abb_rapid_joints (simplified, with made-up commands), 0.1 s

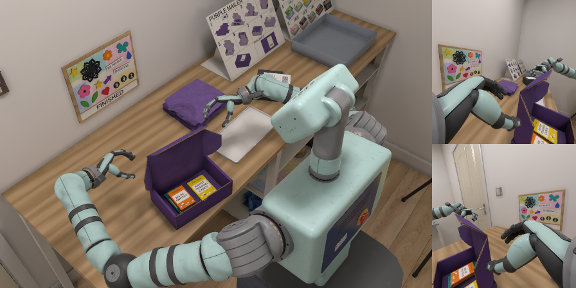R joints 34 50 -20 104 117 -55 28, 496 -126 1013, -20 80 -56, 90 38 22, 50, tips 13 8 105, 18 71 105, 4 71 105. L joints 49 49 -24 70 150 -87 8, 540 194 1013, -42 -72 -56, -76 61 -22, 50, tips 13 -7 105, 18 -70 105, 4 -71 106. Torso joints 257. Base. Camera -201 601 1974, 47 -49 -73, -72 -69 0
T_ROB_R: MoveAbsJ [33.8,50.2,-19.8,103.6,116.5,-55.2,28.2], v10, fine, tool0;
T_ROB_R: g_MoveTo 50.5;
T_ROB_R: Set_thumb [13.2,7.6,104.8];
T_ROB_R: Set_index [17.8,70.5,105.3];
T_ROB_R: Set_middle [3.7,70.9,105.2];
T_ROB_L: MoveAbsJ [48.7,49.1,-23.8,70.1,150.4,-87.1,8.5], v10, fine, tool0;
T_ROB_L: g_MoveTo 50.3;
T_ROB_L: Set_thumb [12.8,-7.4,104.8];
T_ROB_L: Set_index [17.6,-70.2,105.1];
T_ROB_L: Set_middle [3.8,-70.5,105.7];
Set_torso [256.6];
Set_base [0.0,0.0,0.0];

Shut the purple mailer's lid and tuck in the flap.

T_ROB_R: MoveAbsJ [33.4,49.7,-20.1,103.8,115.6,-54.7,28.1], v20, fine, tool0;
T_ROB_R: g_MoveTo 50.2;
T_ROB_R: Set_thumb [13.1,7.8,104.9];
T_ROB_R: Set_index [17.8,69.1,105.3];
T_ROB_R: Set_middle [3.7,69.4,105.2];
T_ROB_L: MoveAbsJ [48.0,48.9,-23.8,70.7,149.8,-86.5,8.0], v30, fine, tool0;
T_ROB_L: g_MoveTo 49.8;
T_ROB_L: Set_thumb [12.9,-8.5,104.3];
T_ROB_L: Set_index [17.6,-69.2,105.1];
T_ROB_L: Set_middle [3.8,-69.6,105.2];
Set_base [-0.1,0.0,0.0];
